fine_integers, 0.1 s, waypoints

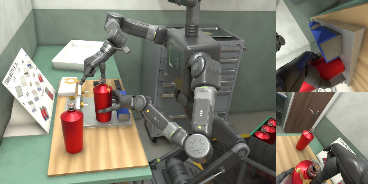R 490 77 228, 18 10 -98, 86 47 20, 72, tips 15 -12 123, 15 106 124, 6 44 74, -10 40 66, -21 39 60. L 452 75 97, 95 -13 -30, 14 99 3, 70, tips 16 -4 125, 21 -90 128, 5 -86 126, -13 -90 121, -28 -103 103. Base. Camera 554 1194 762, -21 -86 -46, -98 21 5
49005,7724,22786,15360,26035,2670,7177,1492,-1215,12302,1492,10574,12364,645,4351,7436,-964,4047,6613,-2122,3921,5988,45167,7479,9711,1524,18698,-710,6950,1557,-375,12535,2094,-9015,12774,457,-8634,12619,-1256,-8966,12145,-2834,-10308,10303,0,0,0

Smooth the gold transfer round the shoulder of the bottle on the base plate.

48899,7741,22395,15413,25987,2700,7090,1469,-1178,12288,1496,10572,12375,641,4354,7471,-949,4065,6567,-2144,3920,5982,45169,7430,9827,1550,18790,-686,5511,1424,-5366,11638,2022,-6758,12792,501,-6480,12023,-1259,-8950,12145,-2834,-10058,10462,2,-4,1
